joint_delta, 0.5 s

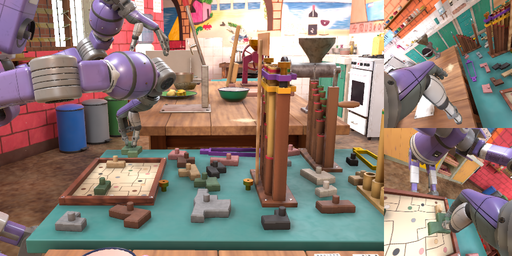R joints -36 135 75 87 138 -88 -94, 494 -160 849, 1 1 -100, -67 74 0, 2, tips 15 34 124, 16 58 126, 6 44 63, -10 42 56. L joints 142 16 -52 82 61 -115 52, 580 49 1094, 0 0 -100, -100 0 0, 96, tips 15 12 123, 21 -106 124, 4 -106 125, -13 -107 122. Torso joints 230. Base. Camera 434 -1221 1128, 22 95 -22, 97 -23 -1

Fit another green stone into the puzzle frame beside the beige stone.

R482493489507482490451498t502514496i502488495m500500500r500500500 B500500500
